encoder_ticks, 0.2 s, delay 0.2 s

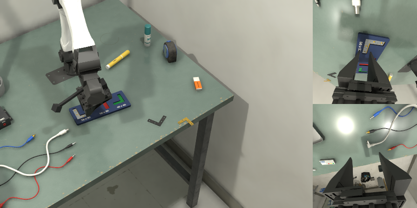R joints 0 20 80 75 88 0, 398 -292 121, 8 4 -100, 0 100 4, 75. L joints 15 3 122 62 99 98, 295 224 31, -7 19 -98, -99 11 9, 27. Camera 1311 -261 1280, -54 41 -73, 58 81 4
2051,2278,2959,2904,3049,2051,75,2213,2082,3432,2755,3180,3163,27

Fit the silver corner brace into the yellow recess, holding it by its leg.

2051,2278,2959,2904,3049,2051,75,2213,2028,3301,2895,3180,3165,75
